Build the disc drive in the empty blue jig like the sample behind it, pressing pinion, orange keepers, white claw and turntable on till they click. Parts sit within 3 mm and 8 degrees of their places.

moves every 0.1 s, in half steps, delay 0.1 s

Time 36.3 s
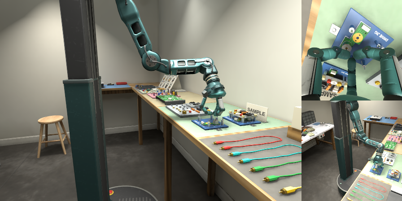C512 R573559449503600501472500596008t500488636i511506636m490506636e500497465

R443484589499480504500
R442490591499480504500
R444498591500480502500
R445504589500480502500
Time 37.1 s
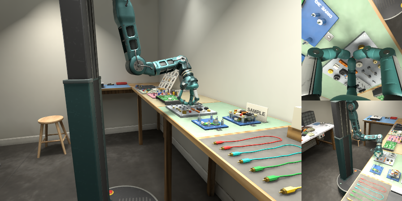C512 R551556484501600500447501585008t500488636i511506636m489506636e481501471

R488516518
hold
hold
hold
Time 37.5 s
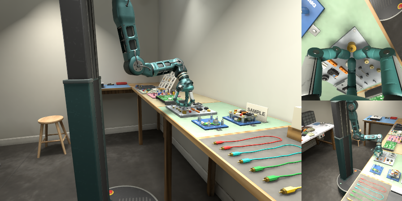C512 R547560489500600500443500582008t500488636i511506636m489506636e480502472

R500514498
R500530498
R498534498
R500526500
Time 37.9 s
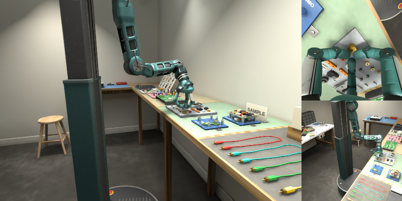C512 R547562489500600500443500582008t500488636i511506636m489506636e480502471

R500514500
hold
R500500500
hold
Rt500503500i498499500m502499500
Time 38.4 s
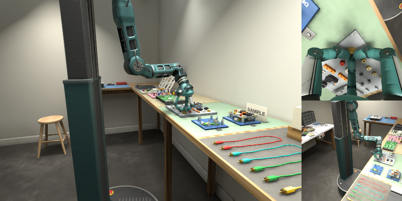C512 R547566489500600500443500582008t500488636i511506636m489506636e480502472

Rt500505500i496498500m504498500
Rm504498500
Rt500505500i496498500m504497500
Rt500500499i499500500m501500500
Rt500502497i496498496m504498496
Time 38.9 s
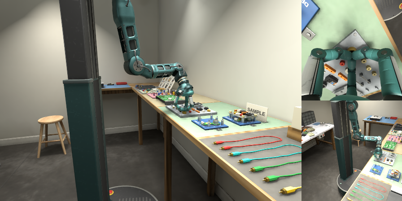C512 R547566489500600500443500582001t500492637i508505637m492504637e480502472

Rt500505495i492496493m508495492
Rt500507495i490494492m510494491
hold
hold
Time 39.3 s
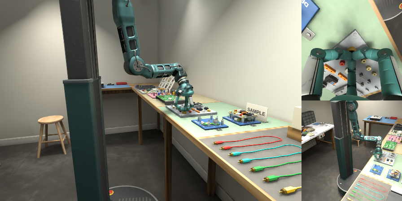C512 R547566489500600500443500582000t500492635i508504636m493504636e480502472

R500494500i492495494m508496494
R500486500t500505497i493496495m506497495
R500472500
R500462500
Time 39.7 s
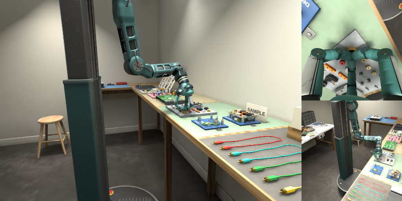C512 R547565489500600500443500582000t500492635i508505636m494503636e480502472

R500458500
R500464500
R500478500
hold
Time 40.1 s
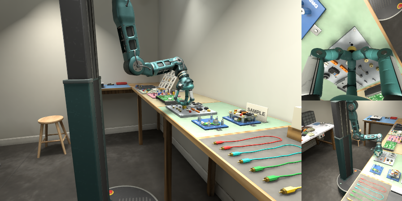C512 R547557489500600500443500582000t500492635i508505636m494503636e480502471

hold
R500500500
R500498498500502500500
R507492487498514500500
R513486474498528500500
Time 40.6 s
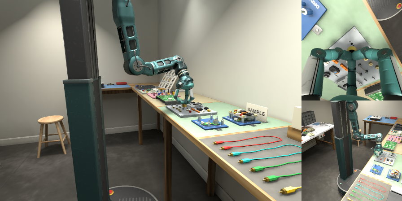C512 R547556489500600500444500583000t500492635i508505636m494503636e480502471

R520488461500542498500
R523492451500550498500
R524494448498552500500
R524496448498554500500
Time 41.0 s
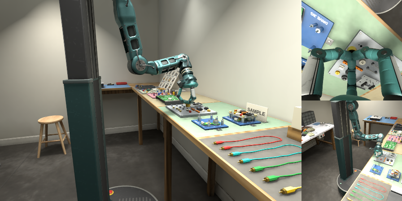C512 R552554480501600500472500596000t500492635i508505636m494503636e484501472

R524500448498554500500
R524502446498554500500
R528502440498554500500
R530504436498552500500
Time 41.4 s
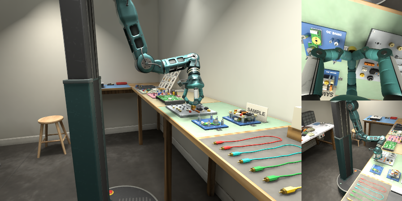C512 R557554469501600499510501600000t500492635i508505636m494503636e493499472

R534508429498552500500
R534512425498552500500
R531516431498554500500
R527520442498554500500i492495494m507496494
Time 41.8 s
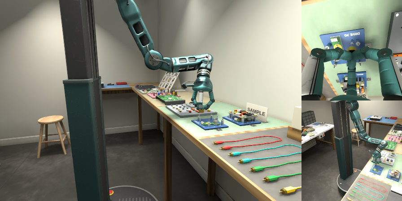C512 R563556455500600498546502589000t500492635i508505636m494503636e504495468

R520522457498552500500t500506496i491495493m508496493
R514524468498550500500i492495494m507496494
R508524481498544500500t500505497i493496495m505497495
R504522491498536500500
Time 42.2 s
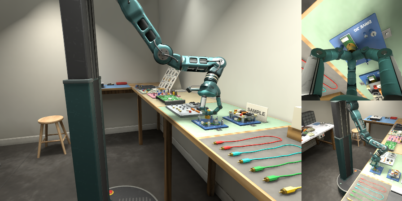C512 R567560446499600497575503567000t500492635i508505636m494503636e515489464

R503512496500520500500
R502504500500508500500
hold
hold
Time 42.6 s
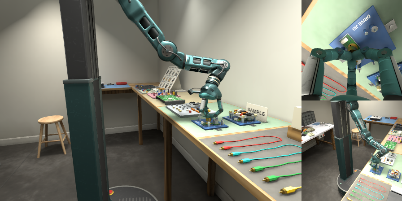C512 R567563445499600496583503556000t500492636i508505636m494503636e520486462

hold
hold
R498502500505498497500
R498506498509498496500
R498508498
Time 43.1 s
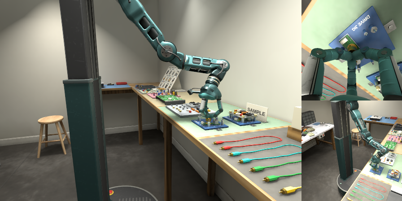C512 R567563445500600498582501557000t500492636i508505636m494503636e519486462

R500506500
R500506500
R502506500
R502506500
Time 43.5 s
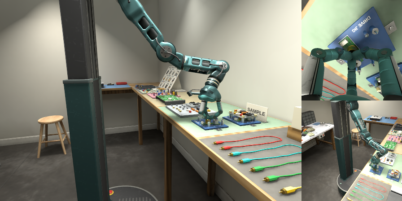C512 R567565445500600500582499557000t500492636i508505636m494503636e519487461

R500506500
hold
hold
R500500500
hold
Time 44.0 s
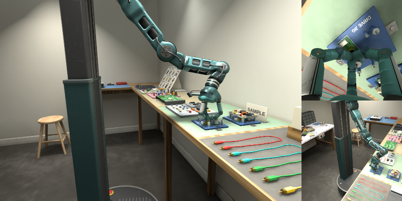C512 R567566445501600500582499557000t500492636i508505636m494503636e519486461

Rt500504498i494497496m504498497
Rt500501499i498499499m501499499
Rt500499500i501500500m499500500
Rt500498500i501501500m499501500
Rt500498500i502501500m498501500
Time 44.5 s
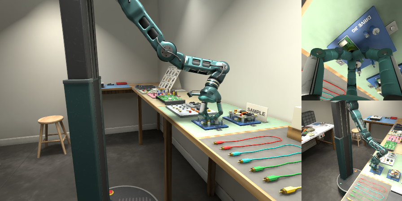C512 R567566445501600500582499557001t500492636i508505636m493504637e519486461

Rt500497500i502501500
Ri502501500m498501500
Ri501500500m497502500
hold
R500496500
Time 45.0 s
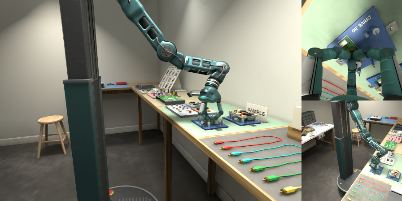C512 R567566445501600500582499557006t500488636i511506636m491505637e519486461

R500490500
R500484500
R500482500
R500486500
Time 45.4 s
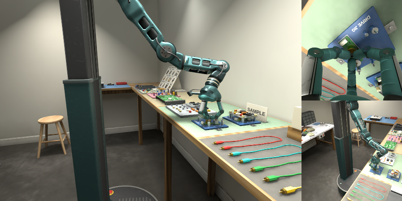C512 R567564445501600500582499557008t500488636i511506636m489506637e519487461

hold
hold
hold
R500492508500482500500t500494501i505503501m495503500
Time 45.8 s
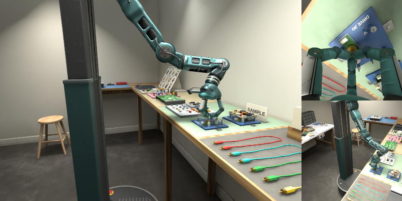C512 R567562445501600500582499557008t500488636i511506636m489506637e518487461

R500484520500466500500t500488501i510506501m490506500
R502480545500454500500t500483502i514508500m486508500
R504480568500448500500t500484502i516509503m485509503
R504484588500444500500t500486507i516509510m484509510
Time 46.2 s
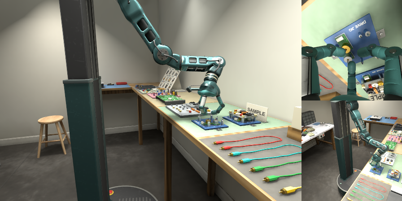C512 R568559451501600500566499575034t500474638i521512637m479512637e515489464

R505488594500444500500t500484514i516509515m484509515
R505492594500444500500t500482513i516509512m484509512
R505494591500444500500t500482507i515509506m485509506
R504496586500444500500t500483502i515509502m485509502
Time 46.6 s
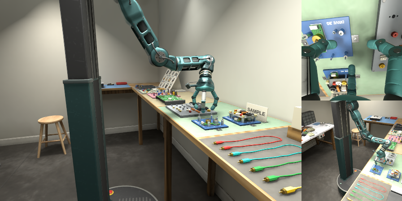C512 R569557470500600500531500595079t500453652i542524652m458524652e510492473

R505496584502442500500t500487499i512507500m488507500
R503496582502442500500t500491500m493504500
R503498580502444500500t500496500
R504498578500444500500
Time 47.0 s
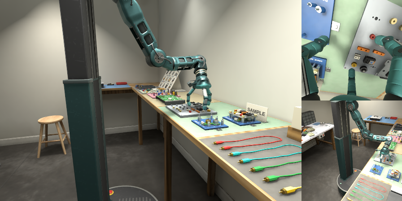C512 R569556487499600500491500600110t500437653i555532653m445532653e507492480

R506500578500444498500
R505500580502444498500
R503500580502444500500
R504502578500444500500
